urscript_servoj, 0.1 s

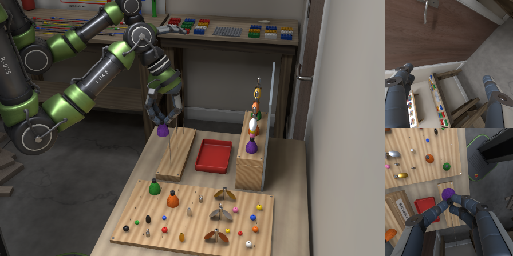R joints -11 0 124 -28 -98 -140, 459 -189 203, -6 4 -100, -77 63 7, 2, tips 0 -9 146, 12 13 147, -12 7 146. L joints 0 9 109 0 -102 0, 642 221 226, 83 0 -56, -56 0 -83, 126, tips 0 75 145, 12 -74 147, -12 -74 147. Torso joints 778. Base. Camera 126 -1176 826, 33 78 -53, 92 -40 -1
servoj([-0.2004, -0.0066, 2.1651, -0.4845, -1.7090, -2.4364]) # right
rq_move(251) # right
set_thumb([0.000, -0.009, 0.146]) # right
set_index([0.012, 0.013, 0.147]) # right
set_middle([-0.012, 0.007, 0.146]) # right
servoj([0.0008, 0.1535, 1.9072, 0.0007, -1.7842, -0.0019]) # left
rq_move(0) # left
set_thumb([0.000, 0.075, 0.145]) # left
set_index([0.012, -0.074, 0.147]) # left
set_middle([-0.012, -0.074, 0.147]) # left
set_torso([0.778])
set_base([0.000, 0.000, 0.0000])

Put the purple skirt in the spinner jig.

servoj([-0.2510, 0.0789, 2.0937, -0.5006, -1.7389, -2.4106]) # right
rq_move(255) # right
set_thumb([0.000, -0.006, 0.145]) # right
set_index([0.012, 0.008, 0.146]) # right
servoj([0.0007, 0.1525, 1.9093, 0.0010, -1.7849, -0.0022]) # left
set_base([0.000, 0.000, 0.0003])
